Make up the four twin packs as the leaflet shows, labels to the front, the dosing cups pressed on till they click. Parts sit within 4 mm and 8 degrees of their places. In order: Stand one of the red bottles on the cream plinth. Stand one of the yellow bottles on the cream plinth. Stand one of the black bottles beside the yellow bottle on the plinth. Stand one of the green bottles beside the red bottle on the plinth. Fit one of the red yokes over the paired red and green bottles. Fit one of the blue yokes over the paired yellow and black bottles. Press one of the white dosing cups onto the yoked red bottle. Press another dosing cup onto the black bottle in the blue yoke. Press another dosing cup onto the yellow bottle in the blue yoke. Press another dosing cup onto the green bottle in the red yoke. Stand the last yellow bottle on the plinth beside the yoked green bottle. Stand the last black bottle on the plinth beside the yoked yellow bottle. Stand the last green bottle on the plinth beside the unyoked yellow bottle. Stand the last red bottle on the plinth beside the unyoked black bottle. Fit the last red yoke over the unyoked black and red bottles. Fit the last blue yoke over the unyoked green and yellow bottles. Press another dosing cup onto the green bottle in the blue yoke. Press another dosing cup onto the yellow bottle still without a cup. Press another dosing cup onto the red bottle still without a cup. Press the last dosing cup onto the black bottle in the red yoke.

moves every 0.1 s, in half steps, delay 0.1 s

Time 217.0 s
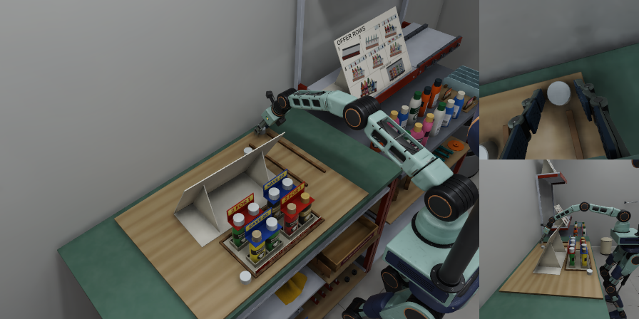C546 R510806597464584540575501566051e588717505

R500502500500500500460
R500502500500500500490
R500502500500500500490
R499488498500500500490
R499462494
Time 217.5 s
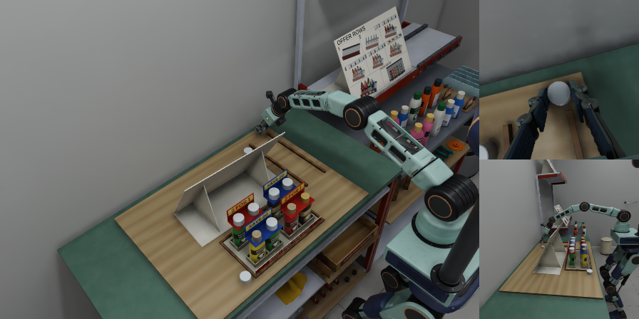C546 R510806597464584540575501566036e588717505

R497432476499500498500
R494414448495500496500
R490408425495500496500
R488410409495498496500
R489416404495500496500
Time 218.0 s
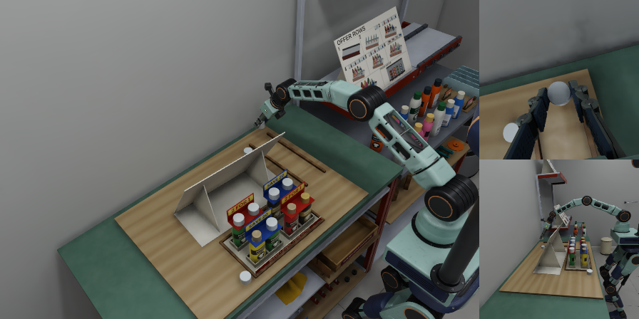C546 R508788587464585539575501566036e588701498

R488420402495500496500
R487422401
R489420400498500497500
R490420398
R490424398
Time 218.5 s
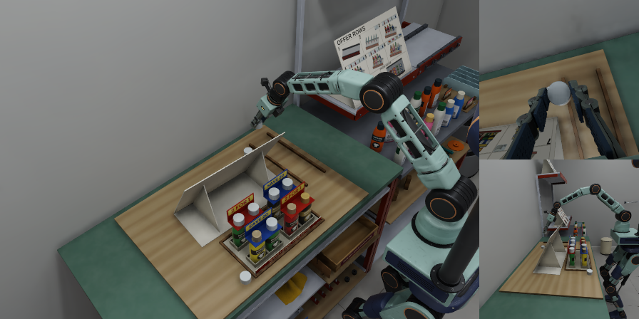C546 R505766561466587537574501567036e591679479

R491424396
R490424394500500500500
R492428393501500502500
R492434390501500502500
R492442386503498501500
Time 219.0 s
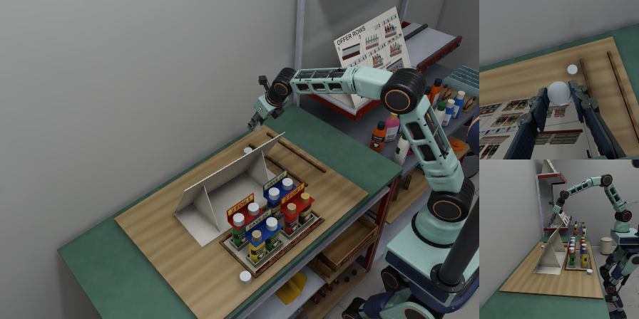C546 R503746533466586537574501567036e598665460

R493450383504498502500
R495464379
R496478374501500502500
R496494377501500502500
R496508374
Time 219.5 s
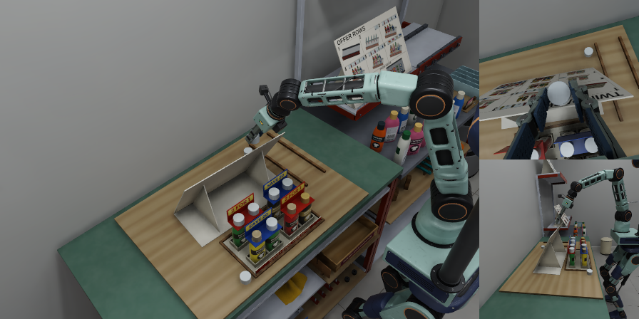C546 R502735501463584539574501567036e608657444

R498522377500500500500
R498532377
R498540380
R499548382
R499556386
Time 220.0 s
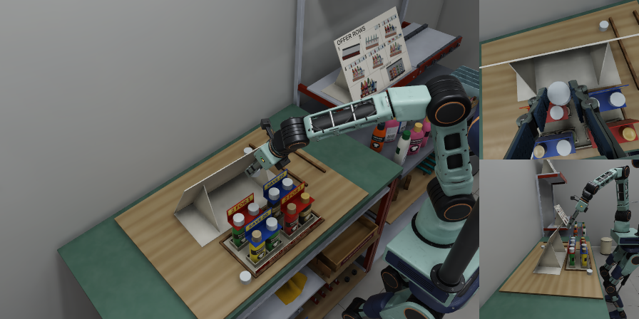C546 R501741467463584540574501567036e611656435

R499562389499502498500
R497560399
R500560414497500499500
R501554436
R499542463497500499500
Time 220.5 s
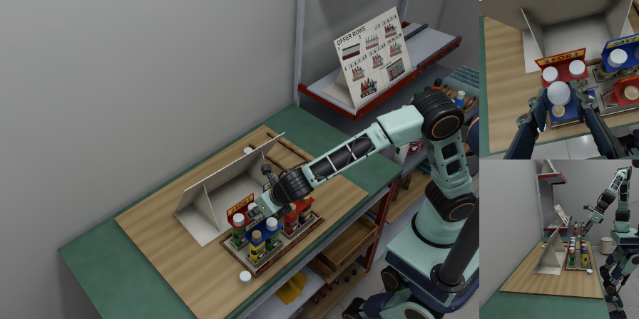C546 R501757439464584540575500566036e603659427

R500526484
R500512496
hold
R500498500
hold
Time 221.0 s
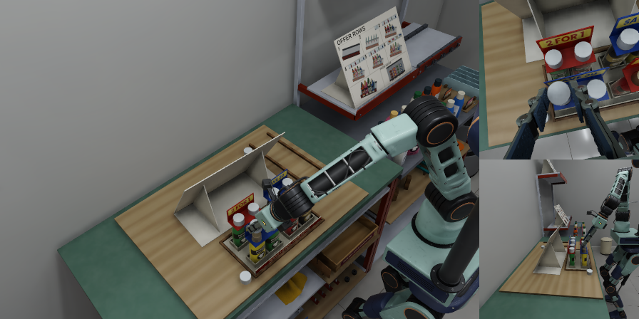C546 R501763434464585539575501566036e600661425

hold
R500514500
R501530502
R499536503
R500534500
R502528499
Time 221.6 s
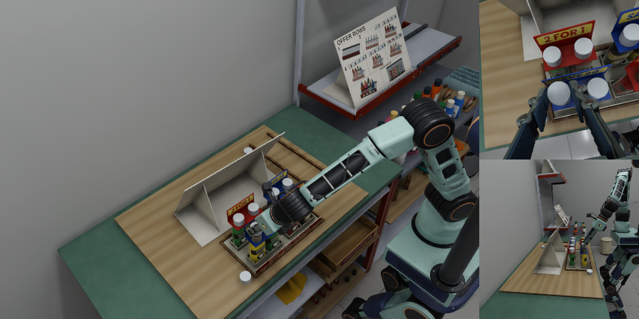C546 R501768434464585539575501566036e598662424

R500520500
R500512500
hold
hold
hold
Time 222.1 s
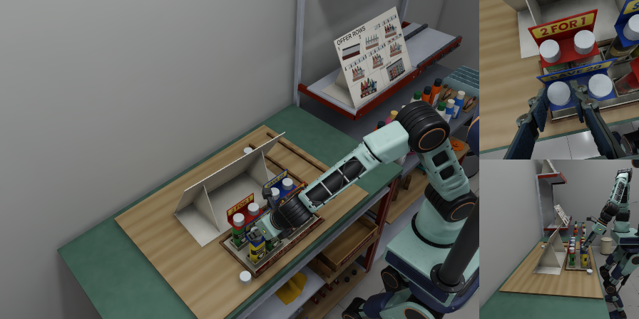C546 R501773434464585539575501566036e596663423

R500510500
R500522500
R500524500
R500518500
R500520500
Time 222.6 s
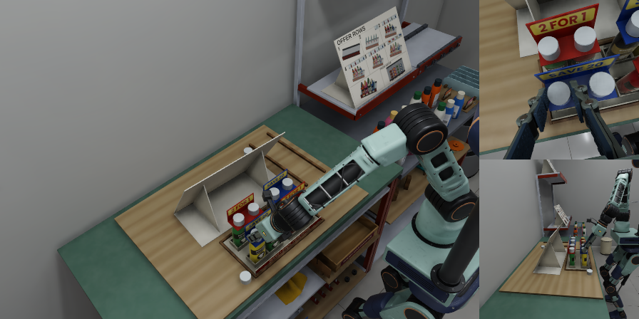C546 R501775434464584540575501566036e595664423

R500524500
hold
R500520500
R500512500
R500502500
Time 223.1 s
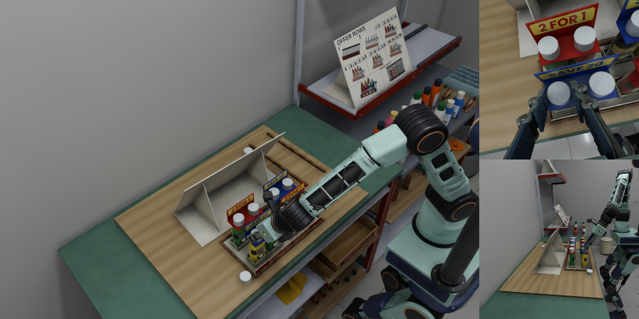C546 R501776434463584540575501566036e594664422

R500496500
R500490500
hold
hold
hold
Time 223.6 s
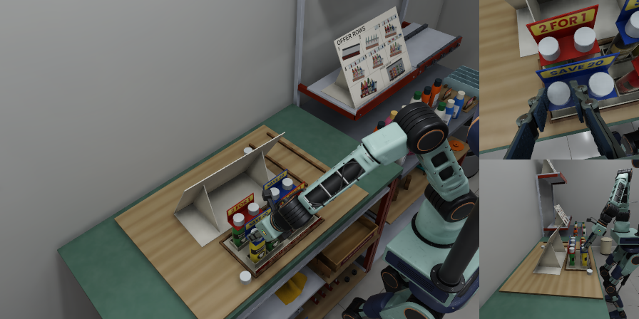C546 R501775434464585539575501566036e595664423

R500502500
R500508500500500500511
hold
R500502500
hold
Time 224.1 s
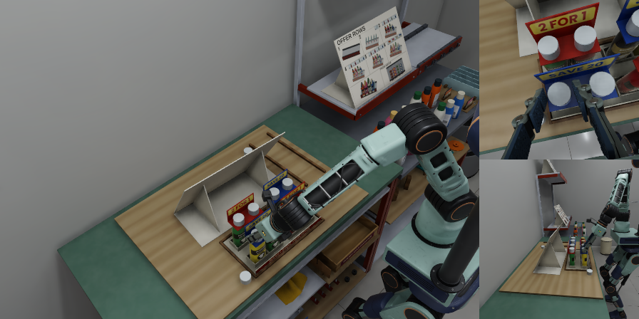C546 R501776434464585539575501566047e595664423

hold
hold
R509480495
R516458492500500500506
R518436515499496498500
R512430544498492497500
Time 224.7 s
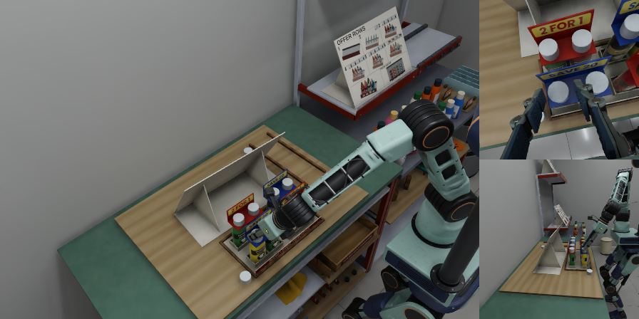C546 R503770433464585539574501567053e598662423

R507426570498490497500
R505428579498490497500
R499432584499490498500
R494436590499490498500
R491444594500490500500
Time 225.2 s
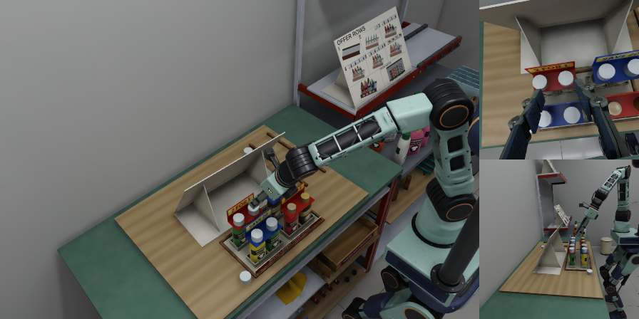C546 R504750453462586534568501574053e611656433

R488446601500490500500
R488456601500488500500
R486460602500488500500
R486470604503488501500
R487480606503488501500
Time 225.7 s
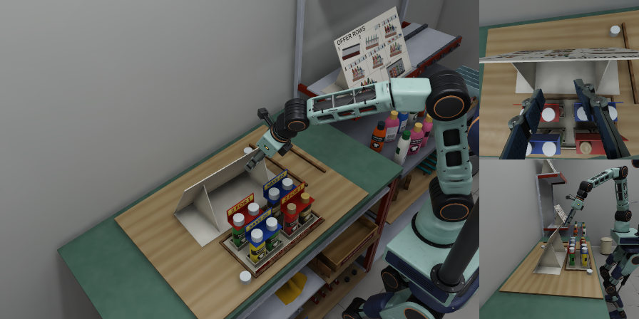C546 R501737480459587529560501580053e613655440

R488492608500486500500
R490506611499484498500
R494524606499484498500
R497540600499482498500
R500552593499482498500
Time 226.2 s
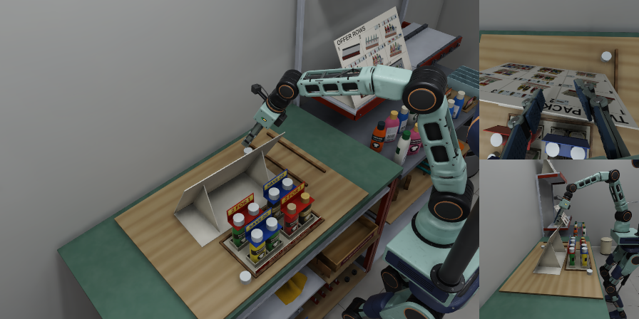C546 R499739509457587523548501588053e606659453

R502564592501482497500
R505572586501482497500
R505574579499484498500
R508578579499484498500
R509582576499484498500
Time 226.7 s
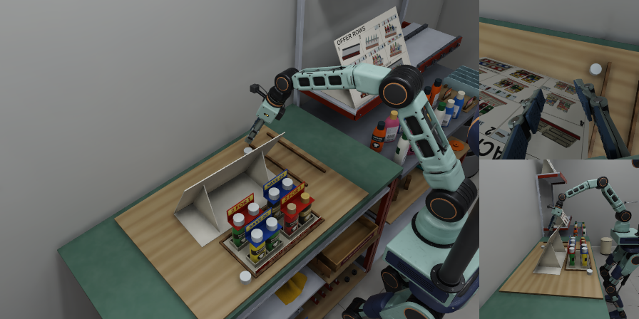C546 R499757533457589514533501595053e599669471

R509582574500486500500
R509580574501488502500
R507582573501488502500
R505586570501488502500
R499584561502490503500
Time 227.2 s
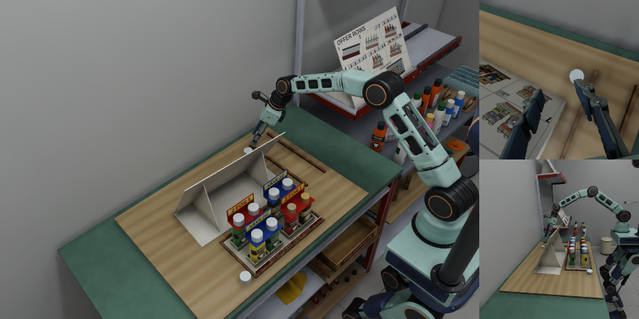C546 R501779553456589508520501598053e595686491

R494576548502492503500
R491560531
R489540516
R491518505
hold
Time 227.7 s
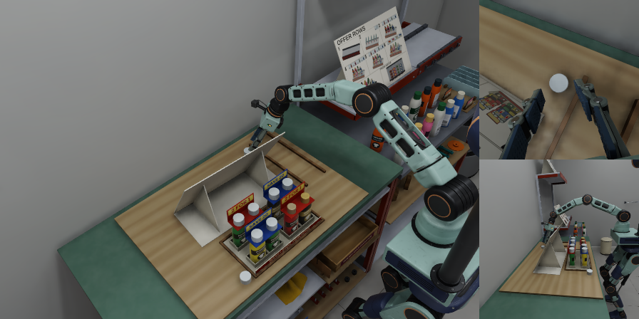C546 R500796562454589506515501599053e592702502

hold
hold
R494512501
R487526501
R480536502
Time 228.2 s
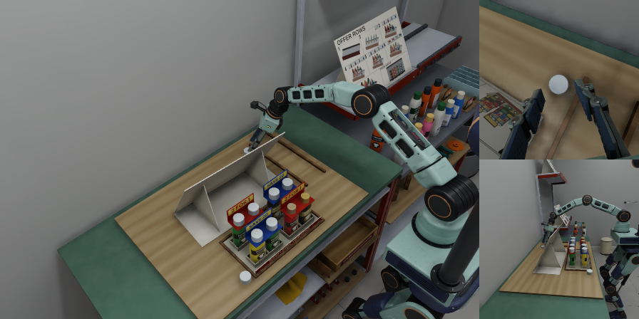C546 R499797562454588507515500599053e591703502

R480538502
R485530502
R489522502
R494512501
hold
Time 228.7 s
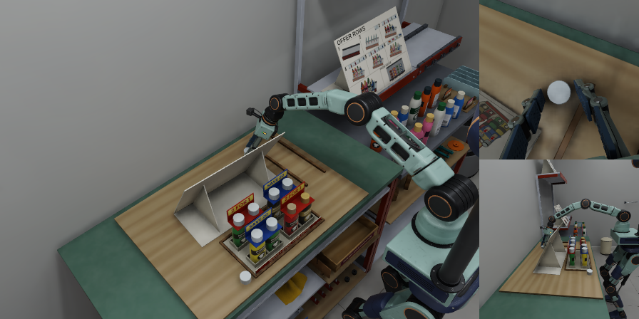C546 R495805563454589507515500599053e587711503

hold
hold
R500500500500500500460
R500500500500498500460
R500500500500498500460
R501500502500500500460
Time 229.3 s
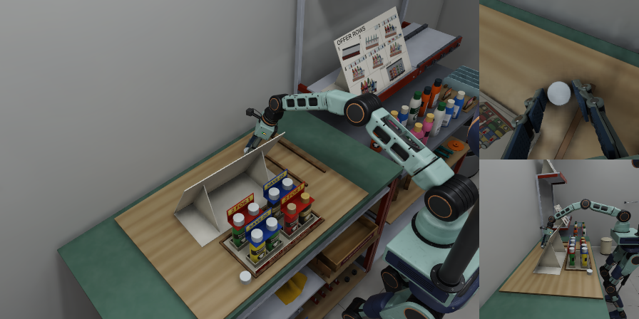C546 R494805563454588507515500599041e587712503

R500500500500500500463
hold
R502486499
R501462497500502500500
R503430486500504500500
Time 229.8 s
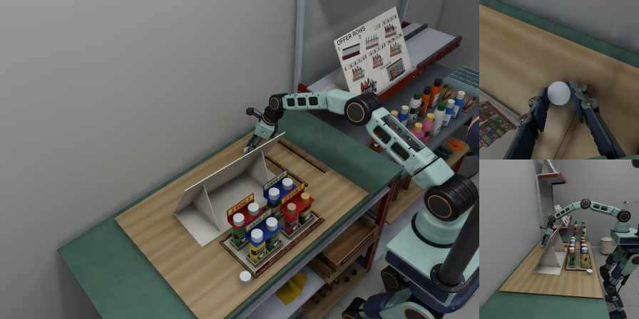C546 R495804563454588507515500599036e587711503

R508404467500506496500
R513394448499510494500
R516392434499514494500
R518400426497514495500
R519402423498514497500
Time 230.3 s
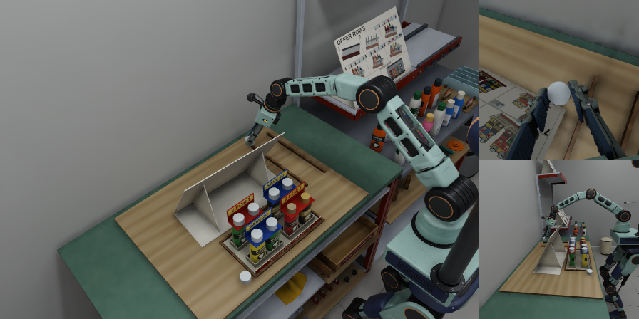C546 R498778551457589511524500597036e591690492

R521402422498516497500
R520404420499516498500
R521406422500516500500
R522404419499516503500
R523406414500518504500
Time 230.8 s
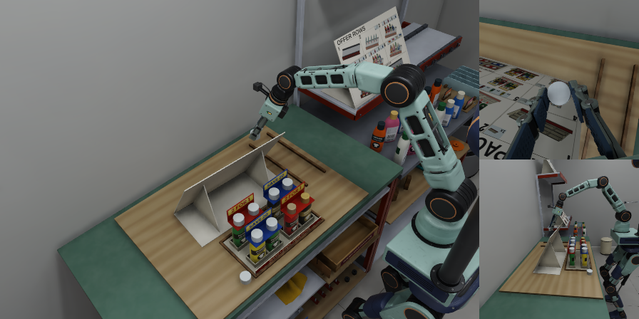C546 R504749528458589518539500592036e603665466

R524416408502518503500
R528434399501520502500
R529456389500524500500
R530490386499524498500
R530522386497524495500
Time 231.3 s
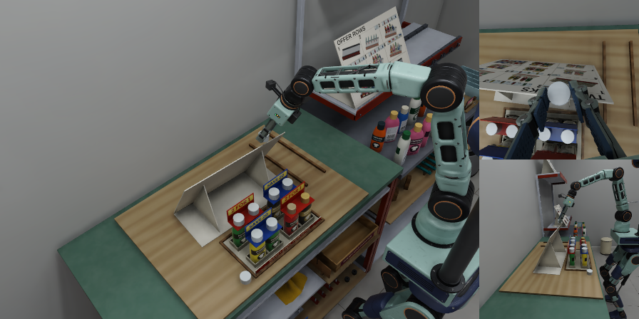C546 R511734503460588526555500584036e615656449

R533546389494524494500
R538558396495520496500
R543566402498518497500
R550568405499516498500
R549564415500512500500
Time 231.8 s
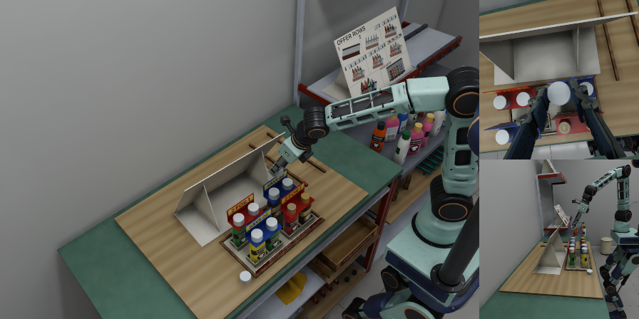C546 R521749475468589531570500571036e623653439

R545558431501510502500
R535552449501508502500
R522542470
R511528487
hold
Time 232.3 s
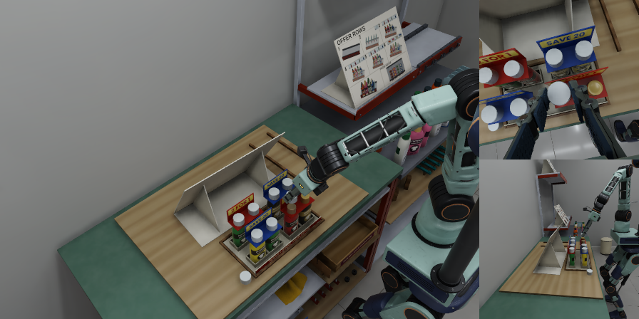C546 R531762460469588535575500566036e626652436

R500502500
hold
hold
R500514500
R498528501
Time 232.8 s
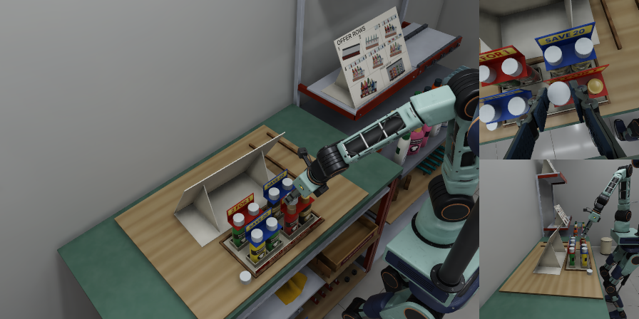C546 R531763460469589534575500566036e625652436

R498536501
R500532500
R500526500
R500520500
R500512500
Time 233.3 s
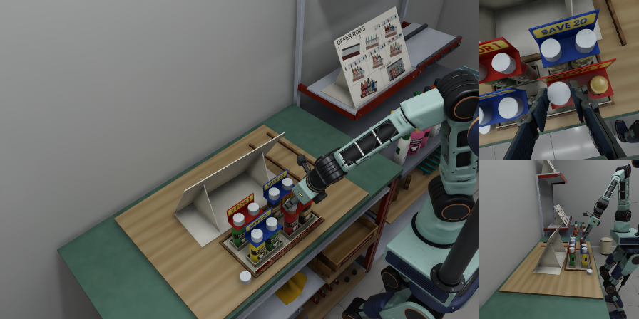C546 R530772461469589534575500566036e620653437

R502504499
hold
hold
R500510500
R500522500
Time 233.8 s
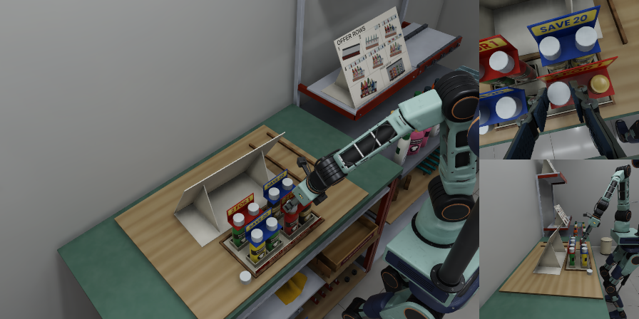C546 R531773460469589534575500567036e619654437

R500524500
R500518500
R500520500
R500524500
hold
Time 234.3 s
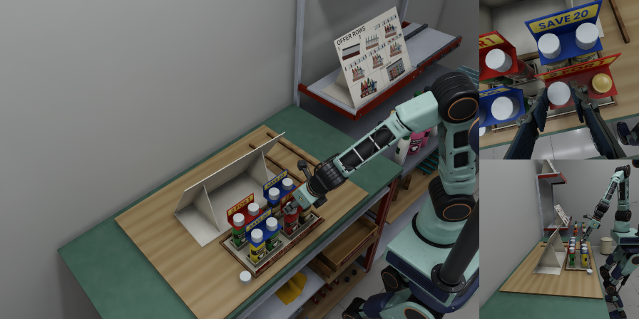C546 R530776460468588535575500567036e616654437

R500520500
R500508500
R500496500
R500490500
R501486502
